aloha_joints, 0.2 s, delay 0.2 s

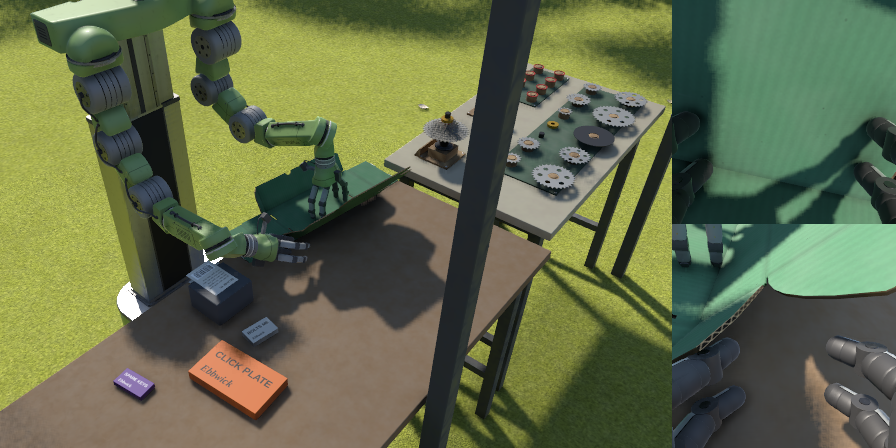R joints 4 4 31 64 91 -100 25, 592 -22 827, 27 84 -47, 94 -12 32, 57, tips 19 -37 147, 18 36 147, -18 37 147, -18 -36 147. L joints 2 -15 64 63 49 -134 -35, 510 217 798, 11 1 -99, -13 99 0, 110, tips 17 62 146, 18 -63 145, -18 -59 147, -18 59 147. Torso joints 627. Base. Camera 1528 -985 2002, -49 60 -63, 77 64 1
[0.043, -0.263, 1.114, 1.102, 0.860, -2.342, -0.616, 0.87, 0.017, 0.062, 0.146, 0.018, -0.063, 0.145, -0.018, -0.059, 0.147, -0.018, 0.059, 0.147, 0.077, 0.075, 0.545, 1.124, 1.581, -1.750, 0.432, 0.45, 0.019, -0.037, 0.147, 0.018, 0.036, 0.147, -0.018, 0.037, 0.147, -0.018, -0.036, 0.147, 0.627, 0.000, 0.000, 0.000]

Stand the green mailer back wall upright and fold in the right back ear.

[0.042, -0.273, 1.080, 1.121, 0.831, -2.302, -0.637, 0.75, 0.019, 0.059, 0.147, 0.018, -0.059, 0.147, -0.018, -0.058, 0.147, -0.018, 0.060, 0.147, 0.050, -0.069, 0.646, 1.219, 1.514, -1.706, 0.768, 0.42, 0.019, -0.033, 0.146, 0.018, 0.033, 0.146, -0.018, 0.033, 0.146, -0.018, -0.033, 0.146, 0.626, 0.000, 0.000, 0.000]
